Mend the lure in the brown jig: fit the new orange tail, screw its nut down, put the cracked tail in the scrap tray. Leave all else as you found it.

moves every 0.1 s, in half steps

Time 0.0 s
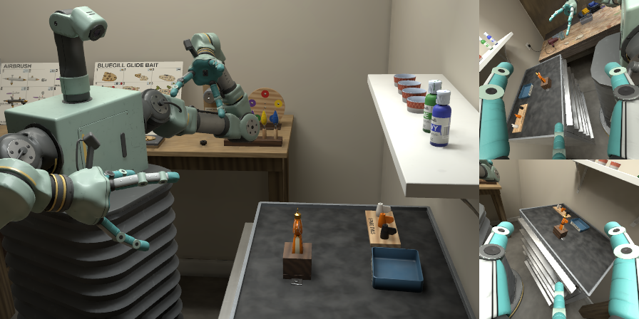C521 R453608477574535558552525418142t500418647i571541647m429541647e351627436 L471592611504535406400498495142t500582647i571459647m429459647e492636674

R498498500 L498498500
B504497500
B513491500
B521486500
R502502489 B522486500
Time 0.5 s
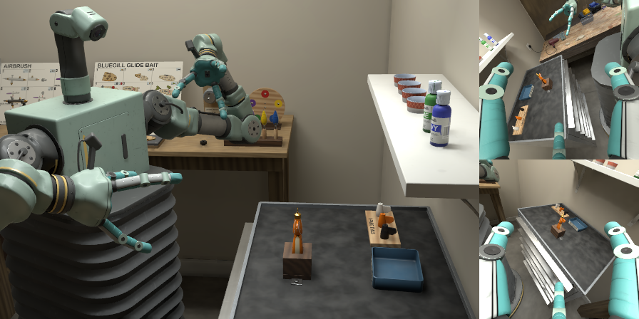C521 R455608472574535558552525418142t500418647i571541647m429541647e354627431 L473592606504535406400498495142t500582647i571459647m429459647e495637670

B513491500
hold
hold
hold
hold
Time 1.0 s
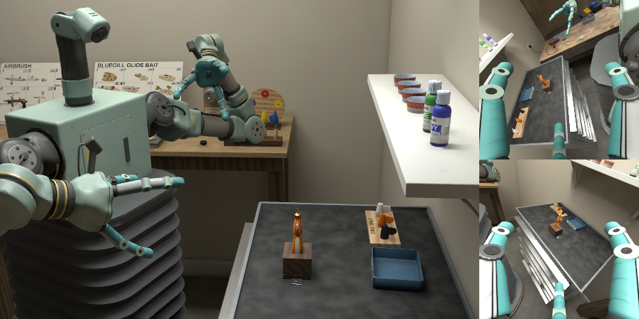C521 R455607469574535558552525418142t500418647i571541647m429541647e355626427 L474592604504535406400498495142t500582647i571459647m429459647e496636666

hold
hold
hold
hold
hold
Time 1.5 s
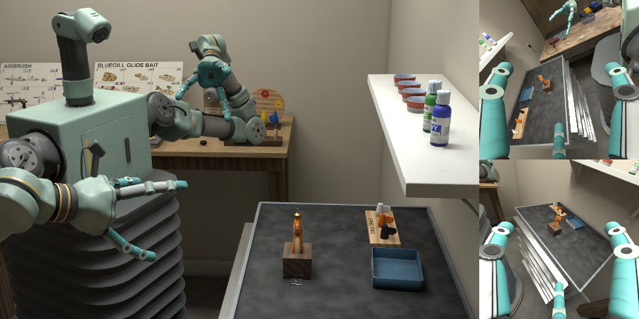C521 R457608468574535558552526418142t500418647i571541647m429541647e355627427 L475592602504535406400498495142t500582647i571459647m429459647e496637666

L493498507
hold
R500498500502500502500t500504500i497498500m503498500 L500498500t500496500i496502500m504502500
R505498503508506511500t500512500i490494500m510494500 L507500493502498502500t500488500i489506500m511506500
R512498510519512525500i490494500m510494500 L514502489503496504500t500488500i490506500m510506500
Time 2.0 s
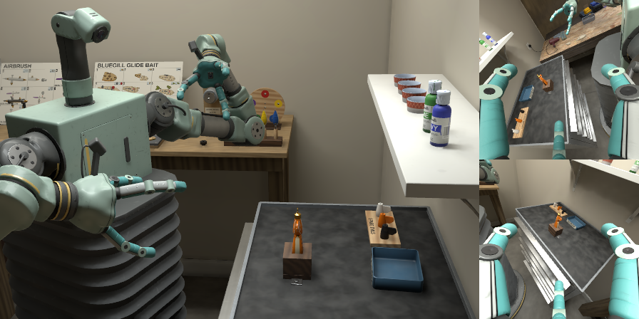C521 R457608469574536557550529418132t500426647i564537647m436537647e356626427 L475593602504536407400497494132t500574647i564463647m436463647e496636666

R523498524533524544500t500510499i491495499m509495499 L529508480506494507500t500490500i491506500m509506500
R535498534547534562500t500507499i491495499m509495499 L542512473508492511500t500493500i491506500m509506500
R550500543554544577500t500506500i490495500m510495500 L556518464513490512500t500495500i490506500m510505500
R559500549556552585500t500505500i489494500m511494500 L567520458515488513500t500495500i490505500m510505500
R564500552554560587500t500506500i489494500m511494500 L572522453515486513500t500494500i490505500m510505500
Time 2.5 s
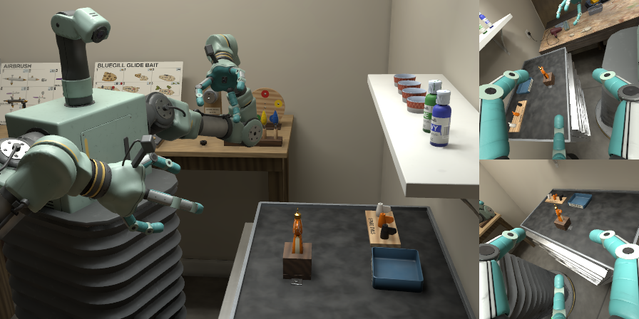C521 R465609475568550554507568427106t500436646i551530647m449530647e373622424 L485596596507543410401491488106t500564647i551471647m449470647e495637668

R566498554552566585500t500507500i490494500m510494500 L574522452515486513500t500493500i490505500m510506500
R564498554547570582500t500508500i490494500m510494500 L574522452515484511500t500492500i490506500m510506500
R564500556544574579500t500509500i490494500m510494500 L574522450515484511500t500492500i490506500m510506500
R564502554540580578500t500509500i490494500m510494500e644446534 L574522450515484511500t500491500i490506500m510506500
R564502554537584574500t500509500i490494500m510494500e639450543 L574522450515484511500t500491500i489506500m510506500
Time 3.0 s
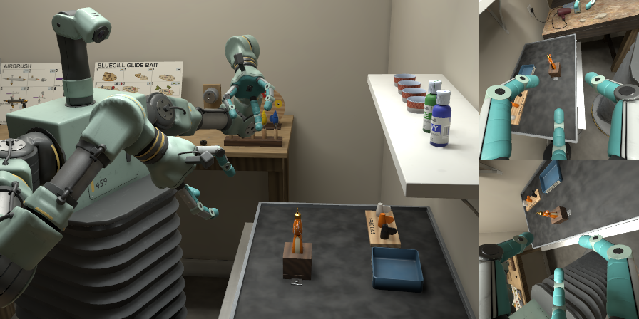C521 R480610487554572543432568471075t500448646i536521647m464521647e405610426 L502602585511554417404483476076t500552647i537479647m463478647e494629672

R562502553532584569500t500511500i490494500m510494500 L570522451514484509500t500491500i489506500m511506500
R559504551527584562500t500512500i490494500m510494500 L566522454512484508500t500488500i489506500m511506500e511434506
R559504549524586558500t500512500i490494500m510494500 L567520456512484508500t500488500i489507500m511507500e531454480
R559504551522592559500t500512500i490494500m510494500 L568520454512482510500t500487500i495503500m505503500
R562510553518598558500t500512500i495497500m505497500 L571522449514482509500t500487500i495503500m505503500
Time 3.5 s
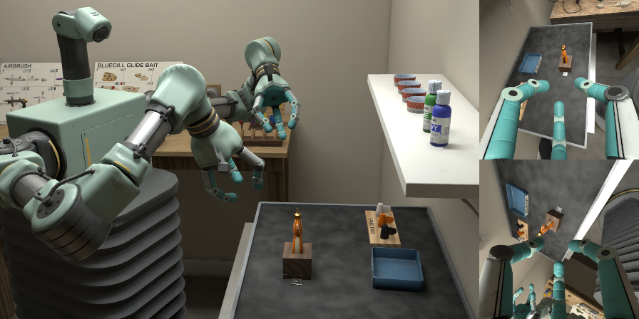C521 R494612498538588530411526537041t500465646i522513647m478513647e431599439 L518608575516564424409479463042t500535647i522487647m477487647e498617671

R566512552513604556500t500512500i495497500m505497500 L573524447514482509500t500487500m503502500
R566512552508606551500t500511500m503498500 L573526448514482509500t500495498i492505497m508505497
R564512552505608546500t500504498i491495497m509495497 L571526449514482509500t500499499i498501499m502501499
R560516553502608540500t500499500i499499500m501499500 L570526451512482508500t500494498i494504497m506504497
R557518552499610537500t500504499i494497498m506497498 L568526452512482508500t500485495i486508493m514508493
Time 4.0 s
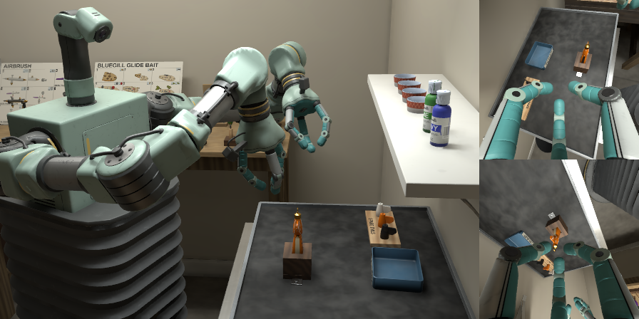C521 R510616511515598512471493595022t500477646i515508646m485508646e451589459 L537615563520573435418476448023t500522645i516491645m484491645e511616655

R554522546498612531500t500514495i486492492m514492492e560476604 L564528452509482506500t500477490i476514485m524514485
R551524543497612525500t500499501i502501501m498501501e551474602 L560528455507482507500t500503502i506497503m494496503
R546530538496612519500t500498502e541484592 L557526458506484507500
R540530535495612515500e536494587 L552526463504484509500
R532532528496610511500e529500574 L544524467502484508500
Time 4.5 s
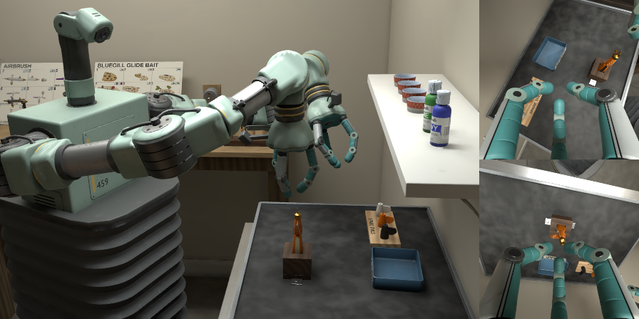C521 R520622519503600502546497588020t500480647i515509646m485508646e461584480 L550621555523578441426475438024t500521646i517491646m483490646e518617642

R522534520497610507500 L537524472500486508500
R515532513498602502500 L530522478499488506500
R506528507500592500500 L523520483499488506500i500499500
R501520504500572500500 L512516487499490504500
R498516500500550500500 L505512493
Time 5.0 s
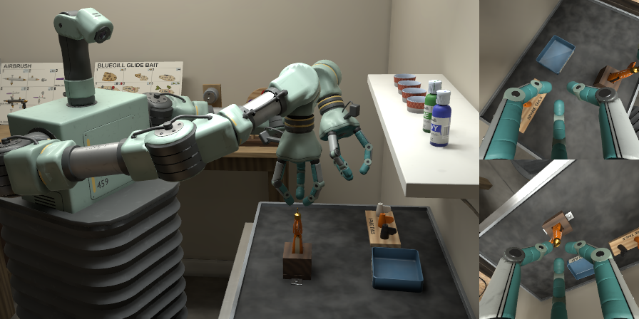C521 R524630522500600500595500530023t500480647i516509647m484509647e464589487 L557627550524579444434470431028t500522647i519489647m481489647e520619636

R496508501500528500500 L500506498498498502500
hold
hold
hold
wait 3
R494496499 L493494497
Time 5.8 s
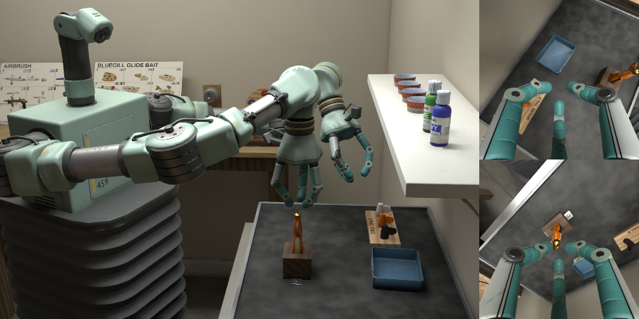C521 R524631522500600500598500522023t500480647i516509647m484509647e465590487 L558628550523579443435469431028t500522647i519489647m481489647e519620636

R491494498 L493492497
hold
hold
hold
hold
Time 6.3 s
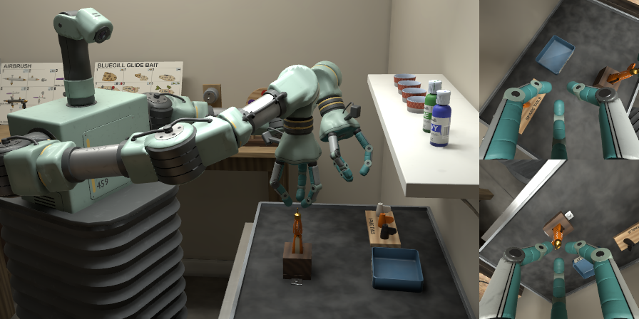C521 R523630522500600500598500522023t500480647i516509647m484509647e465590487 L557627550523579443435469431028t500522647i519489647m481489647e520620636

R495512497500486500500t500501500
R494524493500466500500
R493526493500430500500
R495514495500406500500
R496510499500410500500
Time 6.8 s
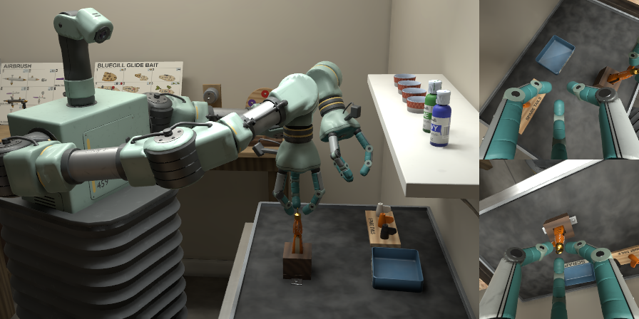C521 R523634521500600500580500560022t500481647i516509647m484509647e464591485 L557628549523579443435469431028t500522647i519489647m481489647e520620636

R496508499500434500500
R496508501502464500500
R496502499
hold
Rt500505500i496498500m504498500
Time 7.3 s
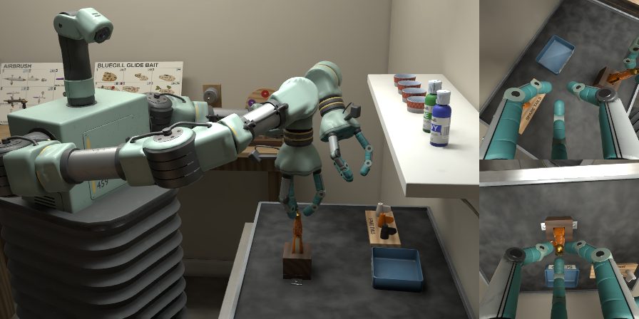C521 R523636521500600501564500577022t500481647i516509647m484509647e464591484 L557628550523579443435469431028t500522647i519489647m481489647e520620636

hold
Rt500506500i495497500m505497500
Rt500506500i495497500m505497500
Rt500505500i495497500m505497500
Rt500506500i495497500m505497500
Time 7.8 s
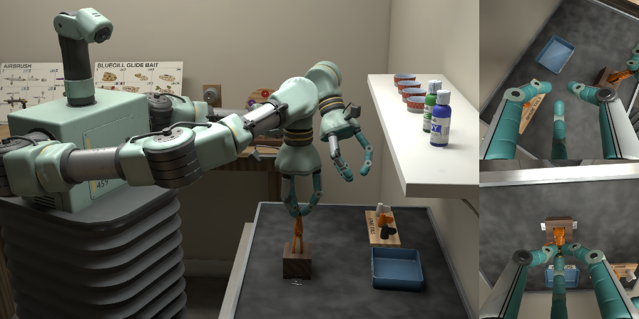C521 R523636521500600501565500576006t500490647i510506647m490506647e464591484 L557628550523579443435469431028t500522647i519489647m481489647e520620636

Rt500506500i495497500m505497500
Rt500505497i494496496m506496496
Rt500512492i484491488m516491488
Rt500517488i477488482m524486481
R496498499500498500500t500514491i482491487m519489486
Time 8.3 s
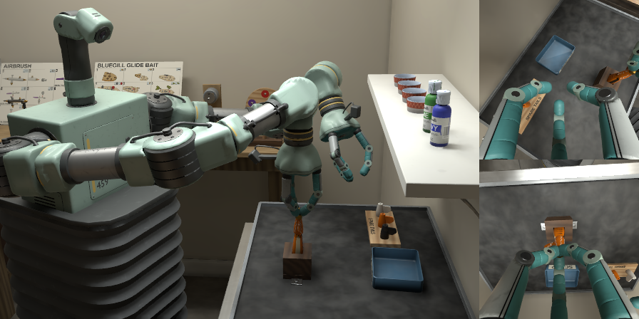C521 R523636521500600501565500576001t500493646i508502646m491505647e464591484 L557628550523579443435469431028t500522647i519489647m481489647e520620636

R496498499500488500500i482492488
R496498499500476500500t500514491i480491485m522487484
R496498499500454500500t500516490i478489483m524486482
R496498499498432500500t500518488i476488481m527485479
R496498499500406500500
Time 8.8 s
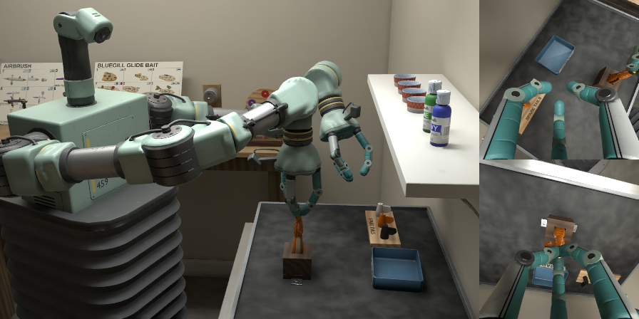C521 R523636521500600500539500592001t500493645i507503646m490504647e464590484 L557628550523579443435469431028t500522647i519489647m481489647e520620636

R496498499500388500500
R496498499500378500500t500516490i479489484m524487482e502490508
R496498499498374500500t500512493i483492488m519489486
R496498499498372500500t500514492i480491486m522488484
R496498499500372500500t500516490i478489484m524486482
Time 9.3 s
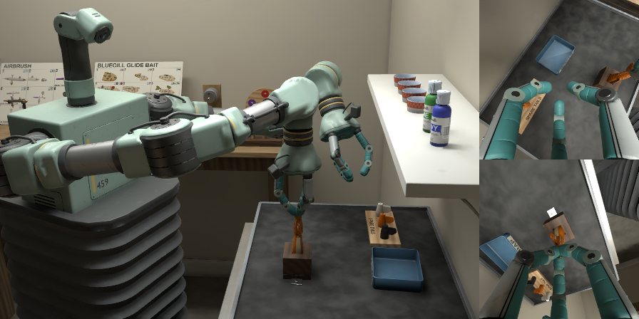C521 R523636521500600500449500586000t500494645i507502645m491505647e463586484 L557628550523579443435469431028t500522647i519489647m481489647e520620636

R496498499500372500500t500518488i476488481m526485479
R496498499500372500500
R496498499500372500500
R496498499500372500500
R496498499500372498500
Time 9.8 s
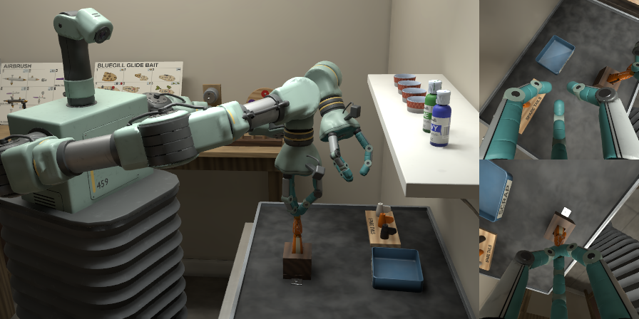C521 R523636521499600501400499507000t500494645i507502645m491505647e462583485 L557628550523579443435469431028t500522647i519489647m481489647e520620636

R496498499500372498500
R496498499500372498500e504498507
R496498499500372498500
R496498499500372498500
R496498499500372498500
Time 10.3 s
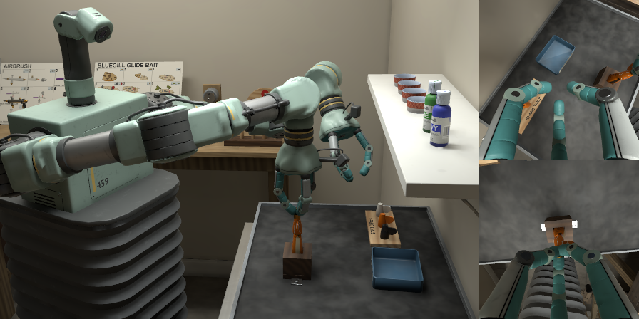C521 R523636521499600500438500421000t500494645i507502645m491505647e462580485 L557628550523579443435469431028t500522647i519489647m481489647e520620636

R496498499500372498500
R496498499500372500500
R496498499500372500500
R496498499500372500500
R496498501502372500500
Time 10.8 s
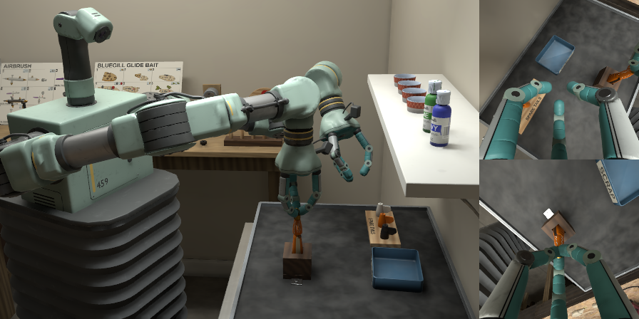C521 R523636521499600499521499402000t500494645i507502645m491505647e461577486 L557628550523579443435469431028t500522647i519489647m481489647e520620636

R496498501502372500500
R496498501502372500500
R496498501502380500500
R496498499502416500500
R496498499500456500500
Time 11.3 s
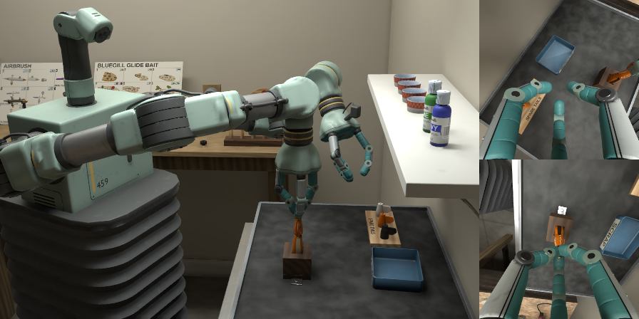C521 R523636521500600500591500459000t500494645i507502645m491505647e461576487 L557628550523579443435469431028t500522647i519489647m481489647e520620636

Rt500515490i478490484m524487482
Rt500512493i483492488m519489486
hold
R496498499502502500500t500511494i483492489m519489487
R496498499502504500500t500506496i489496493m513492491
R496498501502508500500t500496499i500502498m502499496
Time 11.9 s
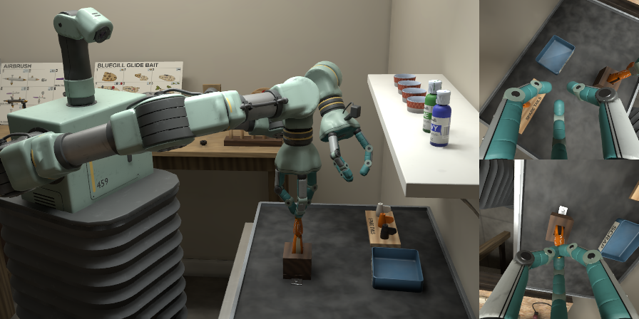C521 R523636521500600500592500460001t500493645i508502645m491505647e461576486 L557628550523579443435469431028t500522647i519489647m481489647e520620636

R496498501500518500500t500489501i508507501m494504499
R496496501500532500500t500489502m493504501e505514503
R496496499500564500500t500491502i508507502m492505502
R496498499500596500500t500496501i504503501m496502501
R496498499500620500500t500499500m499501500
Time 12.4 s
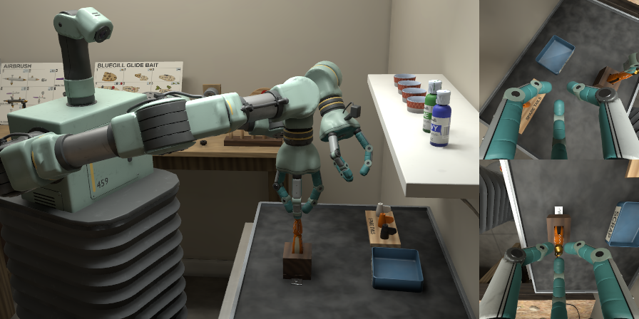C521 R523636521500600500573500432022t500481647i516509646m483509647e461577486 L557628550523579443435469431028t500522647i519489647m481489647e520620636

R494498499500628500500
R496498499500630498500
R496498499500630498500
R496500499500628498500
R496500499500628500500
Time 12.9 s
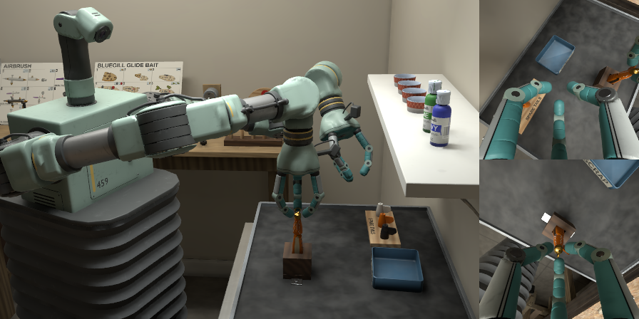C521 R523636521500600500484500401022t500481647i516510647m484510647e461578486 L557628550523579443435469431028t500522647i519489647m481489647e520620636

R496500499500630500500
R496500501500630500500e507522505
R496500501500630500500
R496500499500630500500
R496500499500630500500
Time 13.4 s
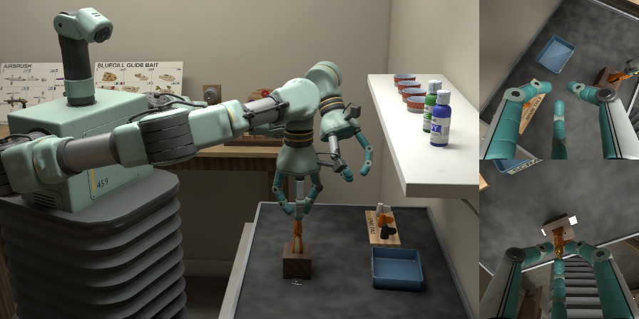C521 R523636521499600500414499450022t500481647i516510647m484510647e462582485 L557628550523579443435469431028t500522647i519489647m481489647e520620636

R496500499500630498500
R494500499500630498500
R496500499500630500500
R496500499500630500500e507524505
R496500501500630500500
